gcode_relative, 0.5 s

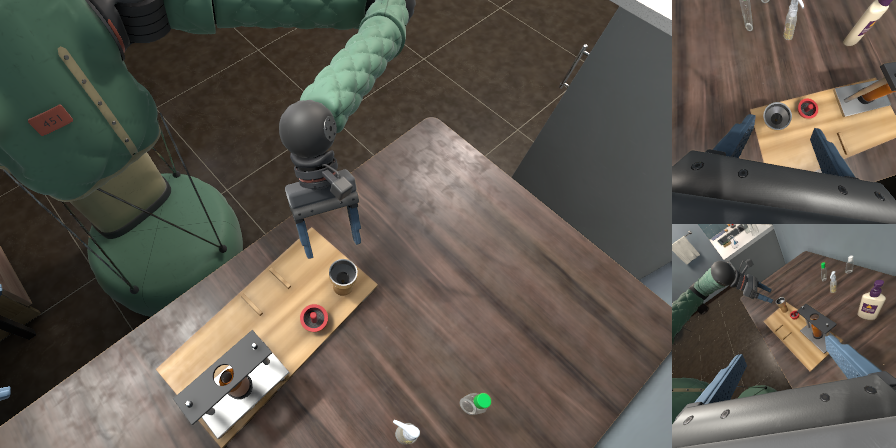R 573 -281 1099, 34 75 -57, 85 -50 -17, 110. L 718 139 903, 51 -30 -81, -50 -87 0, 78. Camera 944 -103 1614, -31 34 -89, 74 67 0

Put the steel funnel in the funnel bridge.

T1 G91 G1 X0.4 Y-0.3 Z-0.3
T2 G91 G1 X4.4 Y4.5 Z-22.4 A0.1 B0.1 C1.9 S77.6
